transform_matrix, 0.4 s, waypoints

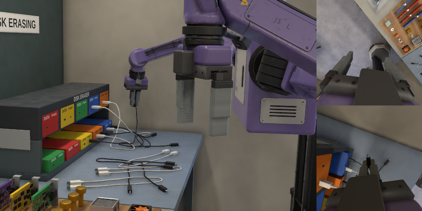R 506 -651 1005, 11 -25 -96, -92 -39 0, 11. L 258 521 1160, 0 0 -100, 48 -88 0, 94. Base. Camera 287 1199 1292, 6 -99 -16, -100 -6 2
right matrix: 0.371 -0.922 0.107 0.506 -0.887 -0.387 -0.253 -0.651 0.275 -0.001 -0.961 1.005; gripper: 0.011
left matrix: 0.876 0.483 -0.001 0.258 0.483 -0.876 -0.002 0.521 -0.002 0.001 -1.000 1.160; gripper: 0.094
base: 0.000 0.000 0.000

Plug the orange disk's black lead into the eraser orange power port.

right matrix: 0.869 -0.426 0.252 0.535 -0.410 -0.905 -0.114 -0.629 0.277 -0.005 -0.961 1.025; gripper: 0.000
left matrix: 0.882 0.471 0.001 0.258 0.471 -0.882 -0.001 0.522 0.000 0.002 -1.000 1.160
base: 0.000 0.000 0.001
